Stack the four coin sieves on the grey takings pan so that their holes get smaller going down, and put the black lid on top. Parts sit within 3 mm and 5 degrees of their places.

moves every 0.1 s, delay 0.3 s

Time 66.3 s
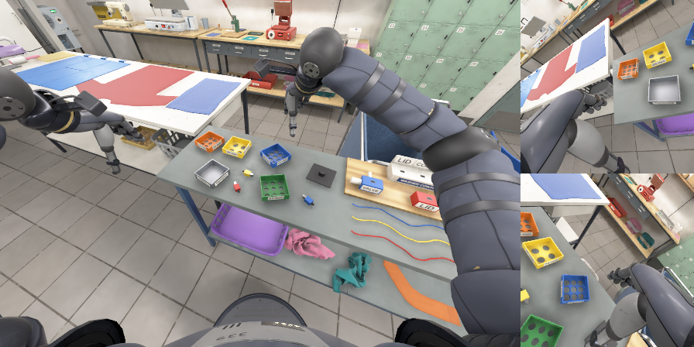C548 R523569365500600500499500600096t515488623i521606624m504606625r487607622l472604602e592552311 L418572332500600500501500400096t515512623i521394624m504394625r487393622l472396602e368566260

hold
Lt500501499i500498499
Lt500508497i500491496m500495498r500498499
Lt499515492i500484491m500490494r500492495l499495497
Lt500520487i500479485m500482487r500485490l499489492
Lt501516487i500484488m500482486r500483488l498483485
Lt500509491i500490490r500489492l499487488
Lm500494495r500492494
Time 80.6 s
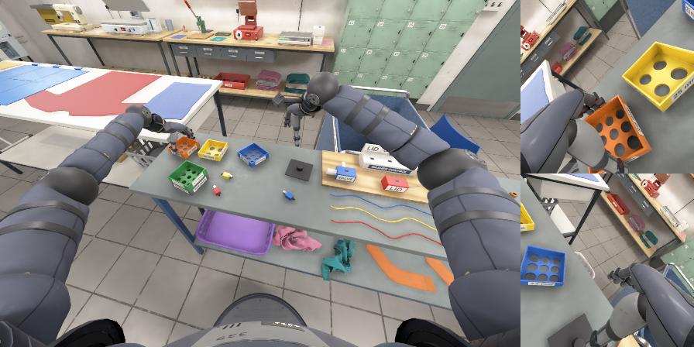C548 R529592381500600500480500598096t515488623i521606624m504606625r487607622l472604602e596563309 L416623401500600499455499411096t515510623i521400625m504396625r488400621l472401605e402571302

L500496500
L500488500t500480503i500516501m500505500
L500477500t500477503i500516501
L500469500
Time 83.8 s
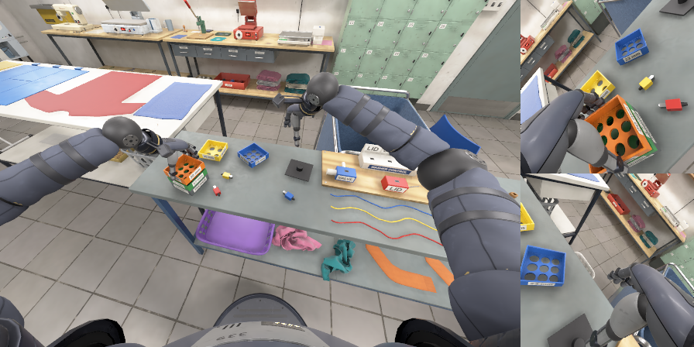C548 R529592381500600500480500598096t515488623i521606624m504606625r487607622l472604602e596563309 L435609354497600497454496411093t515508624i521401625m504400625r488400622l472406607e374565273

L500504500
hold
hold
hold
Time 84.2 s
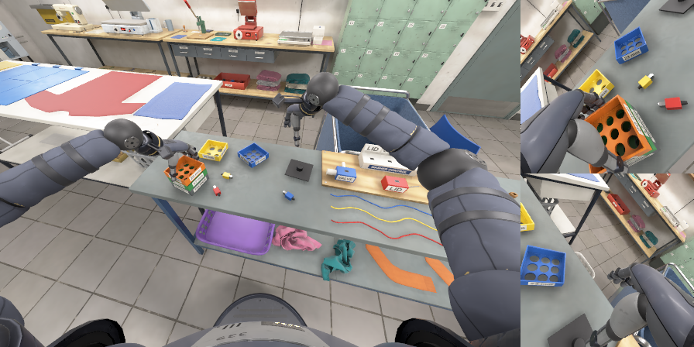C548 R529592381500600500480500598096t515488623i521606624m504606625r487607622l472604602e596563309 L435610354497600497454496411093t515508624i521401625m504400625r488400622l472406607e374566273

Lt500491502i500507501m500501500r500501500
L501500501t500501500i500501500m500501500r500500501
Lt500501500i500499500m500498500r500498500l500499499
Lt500502499i500497500m500497500r500497500l500497499
Lt500502499i500497500m500495500r500496500l500496498
Lt500506497i500492498m500492498r500492498l500491496
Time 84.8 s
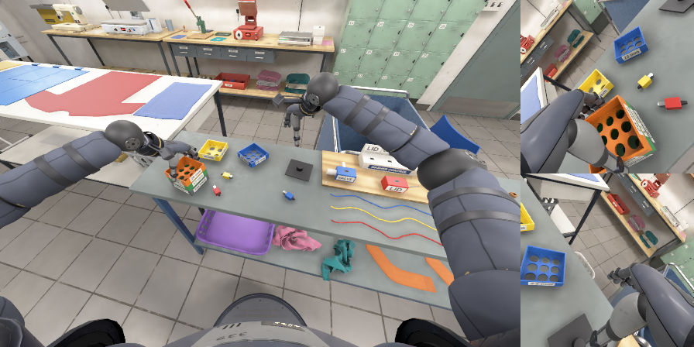C548 R529592381500600500480500598096t515488623i521606624m504606625r487607622l472604602e596563309 L436610354497600497454496411096t515511623i521400624m504399625r488399622l472406607e374566273

Lt500506497i500491497m500493497r500492497l499485491
Lm500495498
Lt501501500
Lt501500500l499495496
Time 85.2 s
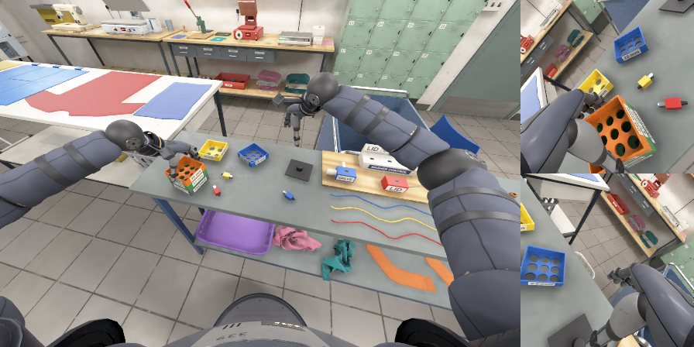C548 R529592381500600500480500598096t515488623i521606624m504606625r487607622l472604602e596563309 L436610354497600497454496411096t515516621i521391623m504391624r488391620l472398604e374566273

Ll499496498
hold
Li500501500l500499499
hold
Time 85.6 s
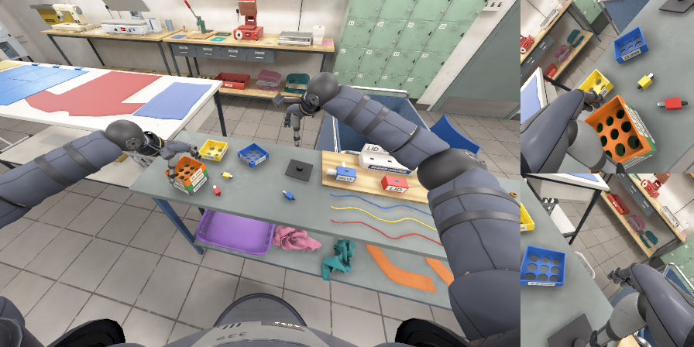C548 R529592381500600500480500598096t515488623i521606624m504606625r487607622l472604602e596563309 L436610354497600497454496411096t516517621i521389621m504389623r487388619l472392600e374566273

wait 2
L500490500
L502479501500501500500
L514475508501503500500
L528479516501504499500
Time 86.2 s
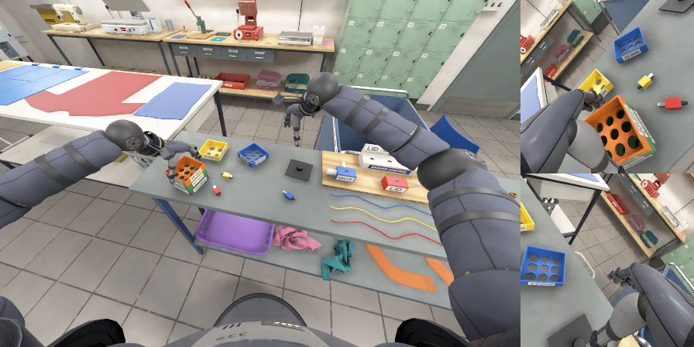C548 R529592381500600500480500598096t515488623i521606624m504606625r487607622l472604602e596563309 L436610354497600497454496411096t516518620i521390621m504389623r487388619l472391599e374566273

L539487522500506499500e524501535
L545495526500508500500e530500539
L547501527500508500500
L547504526501508499500
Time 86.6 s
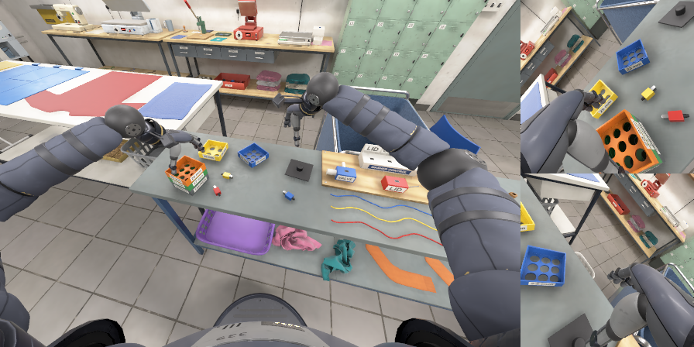C548 R529592382501600500480500598096t515488623i521606624m504606625r487607622l472604602e596563309 L444601359498600498450498413096t516518620i521390621m504389623r487388619l472391599e380565284

L546506526501509499500
L546508526501509499500
L546511526501509499500
L545513526501509499500
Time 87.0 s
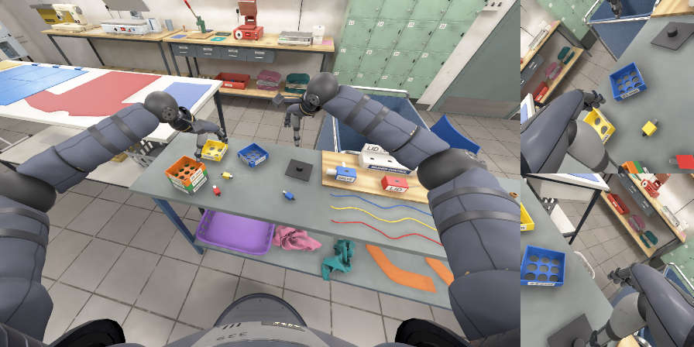C548 R529592381501600500480500598096t515488623i521606624m504606625r487607622l472604602e595563309 L464601371498600499440498420096t516518620i521390621m504389623r487388619l472391599e396567299

L543516525502508499500
L539519522502506499500
L527521516501504499500
L515519509
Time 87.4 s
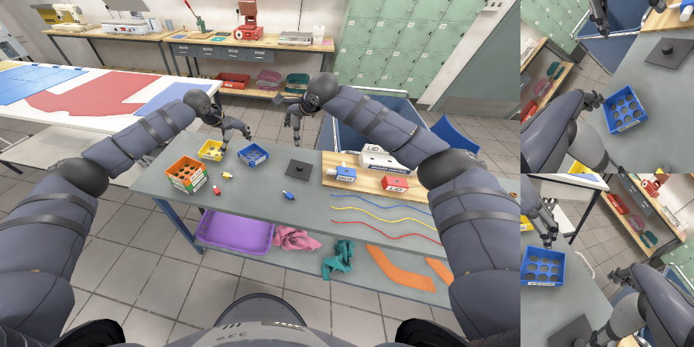C548 R529592381501600500480500598096t515488623i521606624m504606625r487607622l472604602e595563309 L483606382499600499429499429096t516518620i521390621m504389623r487388619l472391599e415569309

L505512503501501500500
hold
hold
hold
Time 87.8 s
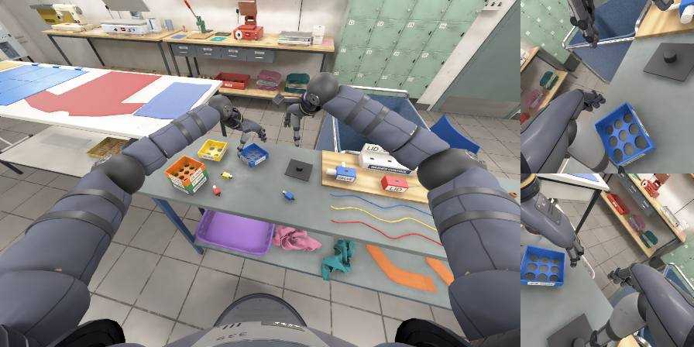C548 R529592381500600500480500598096t515488623i521606624m504606625r487607622l472604602e595563309 L494614388500600500426500433096t516518620i521390621m504389623r487388619l472391599e424572312

L500509501
L500517502499499500500t500496502i500503502m500504502r500504502l500504503e502504499
L499520501t500497501i500501500m500502500
L499515501t500490503i500504502m500503501
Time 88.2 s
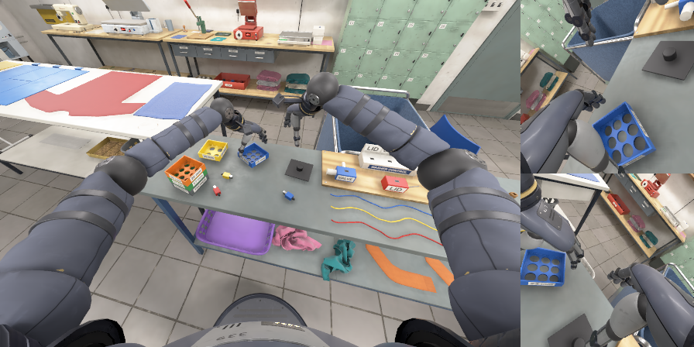C548 R529592381500600500480500598096t515488623i521606624m504606625r487607622l472604602e595563309 L494615388500600501425500434096t516518620i521390621m504389623r487388619l472391599e425573312

L500509500t500498501i500501500m500501500
Lt499495502i500504502m500502501
Lt500489502i500507502m500504501
L500500499t500498501i500504502m500505501r500504500l500503502
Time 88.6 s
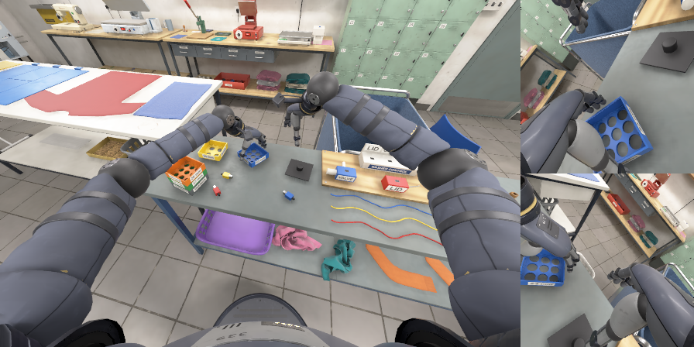C548 R529592381500600500480500598096t515488623i521606624m504606625r487607622l472604602e596563309 L493622389500600499426500433096t516511622i521392623m504392624r488392621l472395602e426575312

Lt500494501i500504501m500501501r500507500l500505503
L500501500t500488501i500503501m500501500
Lt500479502i500506502m500503501
Lt500476501i500510503m500505501r500505501
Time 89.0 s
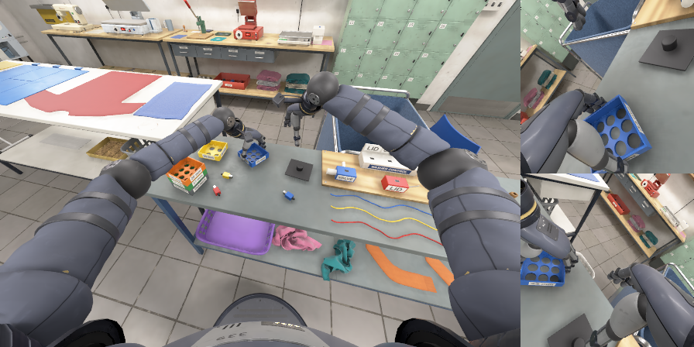C548 R529592381500600500480500598096t515488623i521606624m504606625r487607622l472604602e595563309 L493622389500600500426500433096t515507624i521396625m504396625r488395621l472396603e425575312

L500501500i500512503r500507502
L500502500t500479501i500513504
L500502500500500500500
L500503500t499479501r501505501
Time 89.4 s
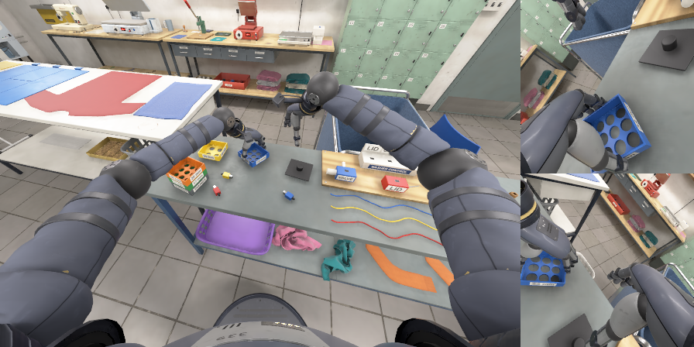C548 R529592381500600500480500598096t515488623i521606624m504606625r487607622l472604602e595563309 L494622389500600500426500433092t516503624i521395624m504396626r487397621l472400605e426575312

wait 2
L499498500
L499490500
L500477500
L500469499
L500478499
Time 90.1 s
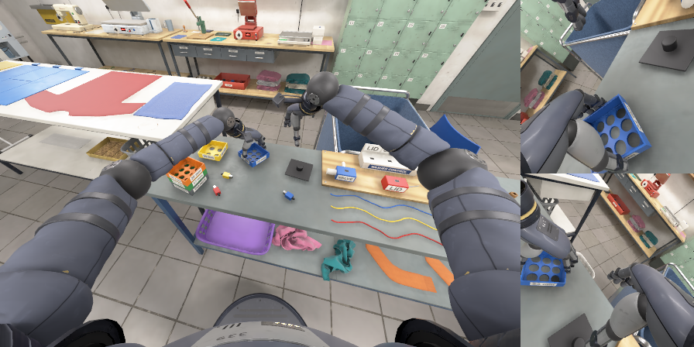C548 R529592381500600500480500598096t515488623i521606624m504606625r487607622l472604602e595563309 L493622389500600500426500433092t516503624i521395625m504396626r488397621l472400605e425574312

L500491500
hold
hold
L491495495500499500500
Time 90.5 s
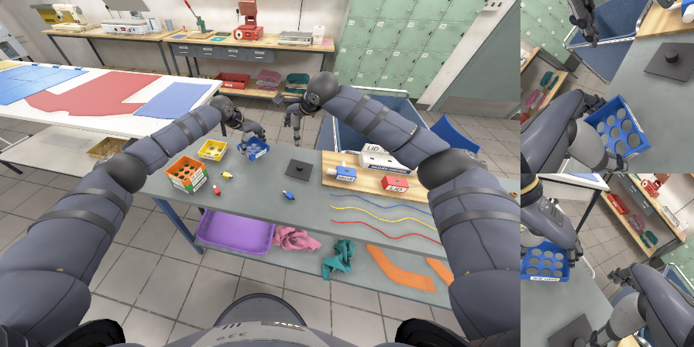C548 R529592382500600500480500598096t515488623i521606624m504606625r487607622l472604602e595563309 L493613389500600500426500433092t516503624i521395625m504396626r488397621l472400605e424571313

L481490488500497500500
L471485482500495499500
L464482479500494499500e458493484
L460480477500493500500
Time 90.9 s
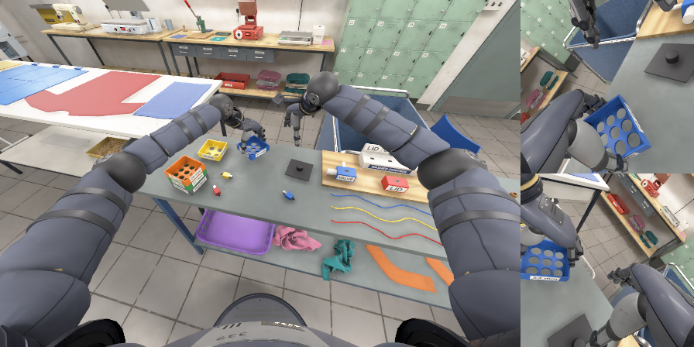C548 R529592381500600500480501598096t515488623i521606624m504606625r487607622l472604602e595563309 L491611387500600500427500432092t516503624i521395625m504396626r488397621l472400605e419570311

L460480476499492500500
L460482475499492500500
L458485475499492500500
L457488475500492499500
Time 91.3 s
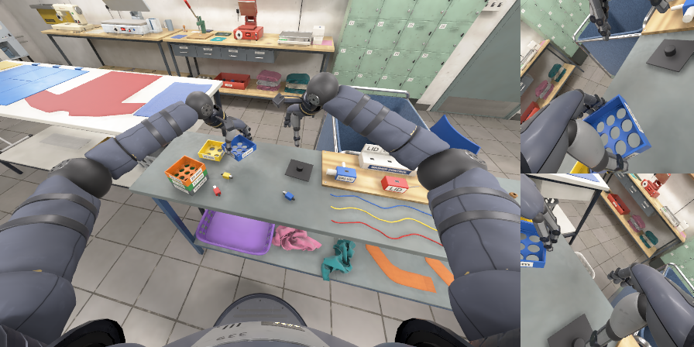C548 R529592381500600500480501598096t515488623i521606624m504606625r487607622l472604602e596563309 L476604378501600500434501425092t516503624i521395625m504396626r488397621l472400605e402568303

L456491475500492499500
L456494475499493500500
L457498475499493500500e469492464
L461502477499494500500e473491465
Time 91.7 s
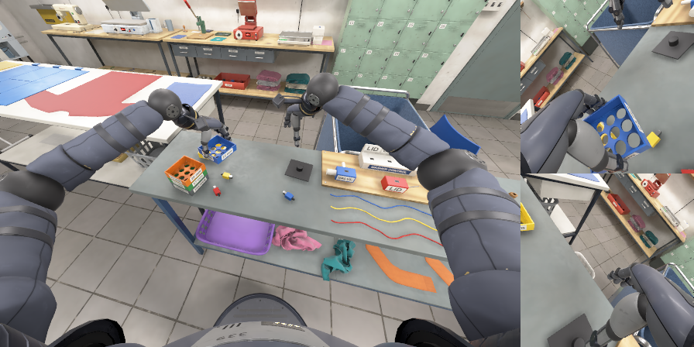C548 R529592381500600500480501598096t515488623i521606624m504606625r487607622l472604602e596563309 L458598367502600501443502418092t516503624i521395625m504396626r488397621l472400605e386566290

L466505480499495500500
L477509486
L487511492t498479501i499512503m501504500
L495507497
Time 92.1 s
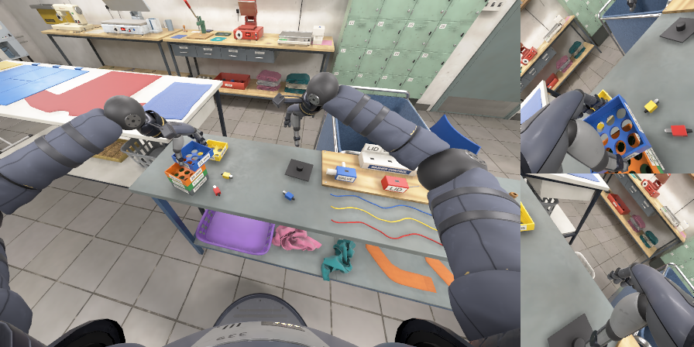C548 R529592381500600500480500598096t515488623i521606624m504606625r487607622l472604602e596563309 L440597357502600500452501412092t516503624i521395625m504396626r488397621l472400605e374563275

hold
hold
L500499500
hold
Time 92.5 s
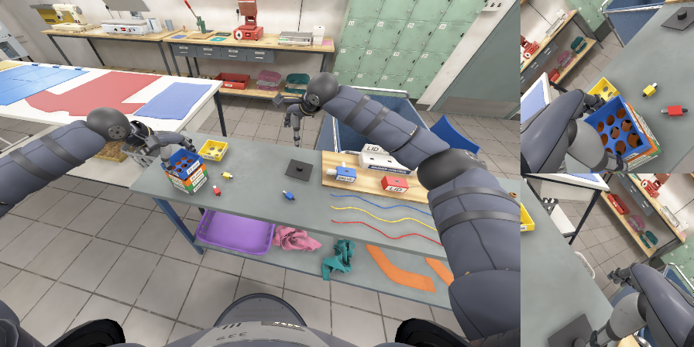C548 R529592381500600500480500598096t515488623i521606624m504606625r487607622l472604602e596563309 L435601354502600500453501412092t515503624i521396625m504396626r488397621l472400605e372563271

L500499499500499500500
L501500498
hold
L500502500
L499503500
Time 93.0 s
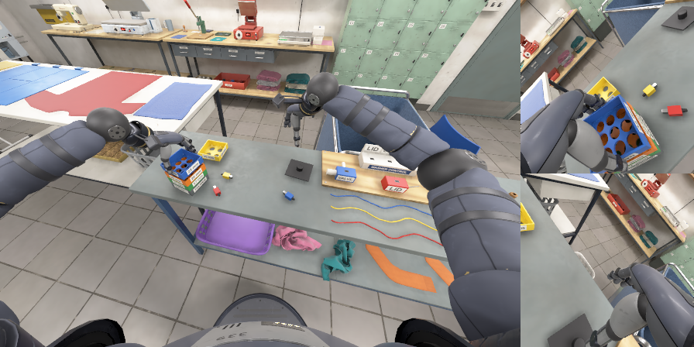C548 R529592381500600500480500598096t515488623i521606624m504606625r487607622l472604602e596563309 L435601353502600500454501411092t515503624i521396625m504396626r488397621l472400605e372563271

L500504500t500479501r500506501
L500504500500499500500
L500504499
hold
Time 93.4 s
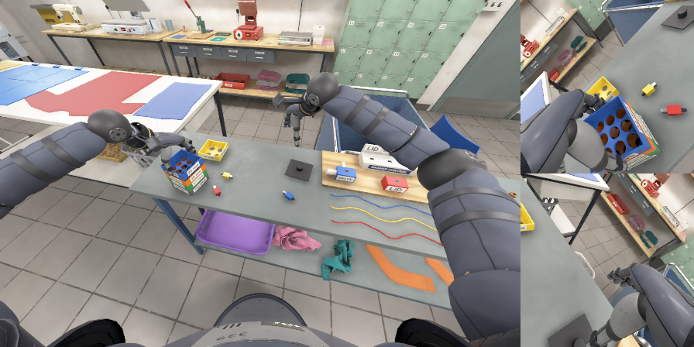C548 R529592381500600500480500598096t515488623i521606624m504606625r487607622l472604602e596563309 L435602353502600500454501411092t515503624i521396625m504396626r488397621l472400605e372563271

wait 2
L500500500t500489501i500506501m500502500r500503501
Lt500501500i500501500m500501500r500500501
L501500501t500501500i500498499m500498500r500498500l500499499
Lt500502501m500497500r500497500l500498499
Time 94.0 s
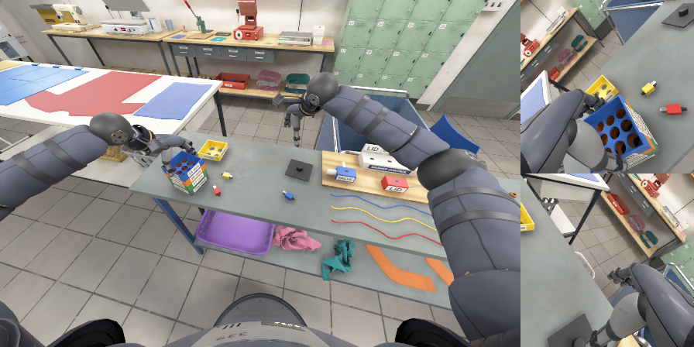C548 R529592381500600500480500598096t515488623i521606624m504606625r487607622l472604602e596563309 L435603353502600500454501411092t515503624i521396625m504396626r487397621l472400605e372564270

L500500500t500502500i500496499m500495499r500496499l500496498
Lt500508498i500493497m500492496r500493497l500495497
Lt500510496i500496497l500492495
Lt501508497m500498499
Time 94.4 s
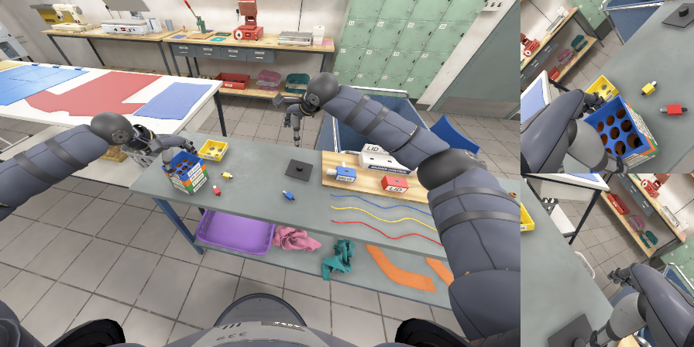C548 R529592381500600500480500598096t515488623i521606624m504606625r487607622l472604602e596563309 L435603354502600500455501411096t514507624i521394624m504394626r487394621l472400604e372564271

Li500498498
hold
hold
hold
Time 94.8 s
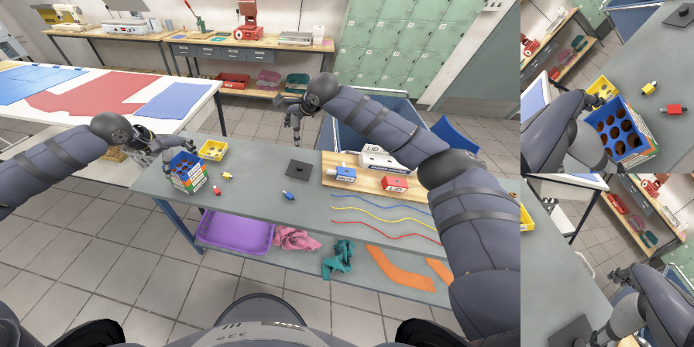C548 R529592381500600500480500598096t515488623i521606624m504606625r487607622l472604602e596563309 L435603354502600500454501411096t515516621i521392623m504388622r487388619l472391599e372564271

L500490500
L501480502
L506475514501498501500
L511478528500497501500
L515487540500496501500
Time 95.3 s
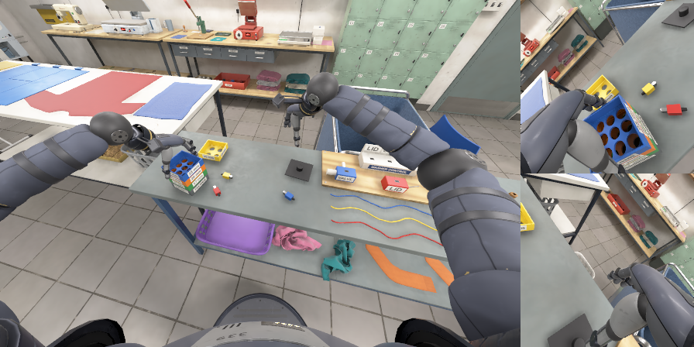C548 R529592381500600500480500598096t515488623i521606624m504606625r487607622l472604602e596563309 L435601354502600500455501411096t515517621i521393624m504388623r487388619l472391599e372563271

L517496547500495500500
L517502549500494501500
L517505548501493501500e533500535
L516515544501493501500e532501530
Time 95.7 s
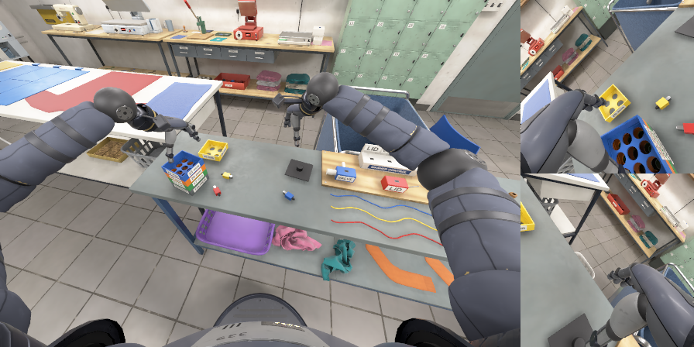C548 R529592381500600500480500598096t515488623i521606624m504606625r487607622l472604602e596563309 L440593367501600500459500409096t515517621i521393624m504388623r487388619l472391599e382563286

L514525540501493501500
L512535533501494501500
L509540525501495500500
L505536515501497500500
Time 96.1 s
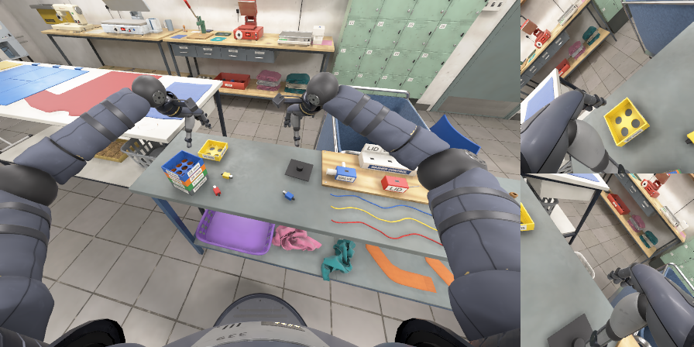C548 R529592381500600500480500598096t515488623i521606624m504606625r487607622l472604602e595563309 L446597387500600499468499405096t515517621i521393624m504388623r487388619l472391599e396564300

L501526507501498501500
L500514502
hold
hold
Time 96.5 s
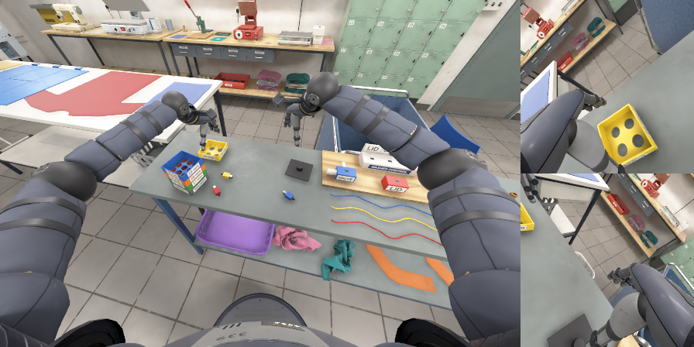C548 R529592381500600500480500598096t515488623i521606624m504606625r487607622l472604602e595563309 L450612396500600499474499403096t515517621i521393624m504388623r487388619l472391599e403570303

hold
L500509500500500499500
L500518500t500497502i500501500m500505502r500504502l500504503
L500520500500500499500t500496501i500503501m500502500r500505503
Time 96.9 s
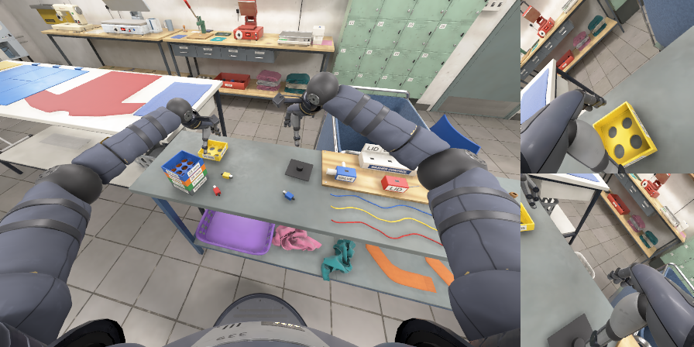C548 R529592381500600500480500598096t515488623i521606624m504606625r487607622l472604602e595563309 L450614396499600500475500403096t515517621i521393624m504388623r487388619l472391599e404570304

L500516501t500490503i500504501m500503501
L500510500t500498501i501497499
Li501494498
Li500499500m500499500r500506500l500505503
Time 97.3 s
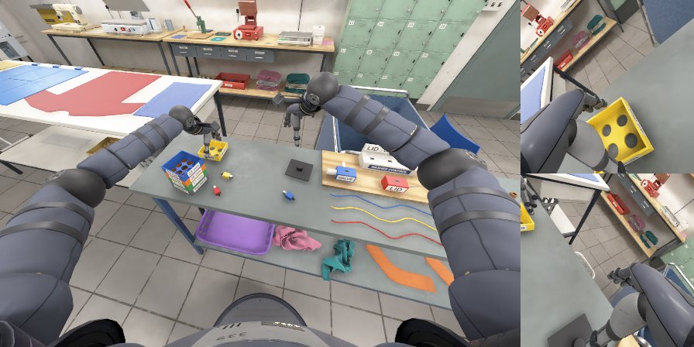C548 R529592381500600500480500598096t515488623i521606624m504606625r487607622l472604602e596563309 L450622397501600500475500403096t515512623i520399626m504392624r487392621l472394601e404574303

Lt500493502i500505502m500502501r500507500l500506503
Lt500486503i500509502m500504501r500506500
L500500500t500480503i500511502m500506501
Lt500482503r500503501
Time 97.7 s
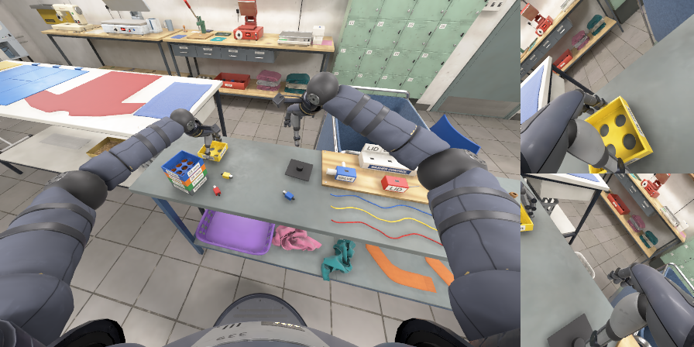C548 R529592381500600500480500598096t515488623i521606624m504606625r487607622l472604602e596563309 L450623397500600500475500403096t515512623i521398626m504392625r488398622l472399604e404575303

Lt500480503i499516501m500507500r500505501l500504502
L501501500i499517501m500507500r500505501
Lt500479503m500505500
Li500513502m500503501
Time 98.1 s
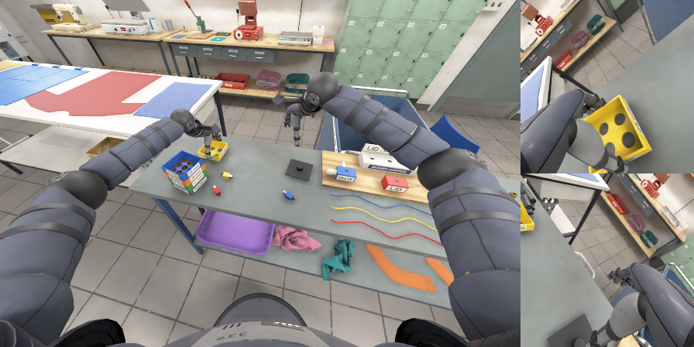C548 R529592381500600500480500598096t515488623i521606624m504606625r487607622l472604602e596563309 L450623397500600500475500403093t515507624i521400625m504399625r487399622l472402605e404575303

L500502500t501480504i500512502m500502501
Lt501482504i500511502
Li500512501r500503500
L500497500t501478504i500513502m500503500
L500490500t501477504
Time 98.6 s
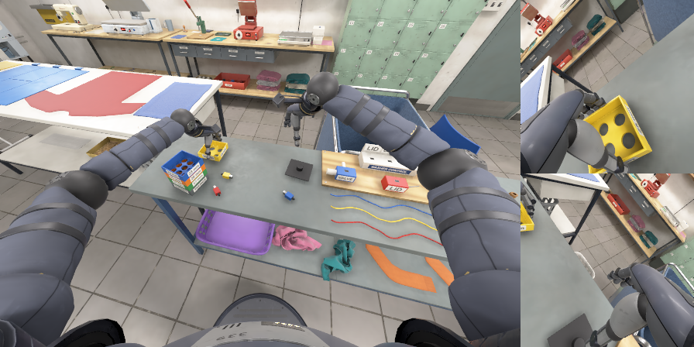C548 R529592382500600500480500598096t515488623i521606624m504606625r487607622l472604602e596563309 L450623397500600500474500403094t515509624i521401625m504400626r487400622l472405607e405575303

L499477500i500514502r500504501e495487501
L499469499t500479503m500504500r500505501
L500477499
hold
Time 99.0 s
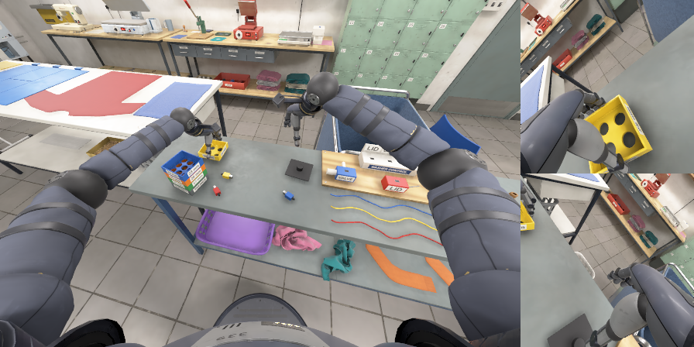C548 R529592381500600500480501598096t515488623i521606624m504606625r487607622l472604602e596563308 L450620396500600500475500403093t516508624i521400625m504399626r487399621l472405607e404572303

hold
hold
R504507495501496500500t500504501i500496501m500496500r500496500l500497502 L498488494500501500500
R509514490501491500500t500512501i500488501m500488500r500488500l500491505 L496474487500503500500t499480503
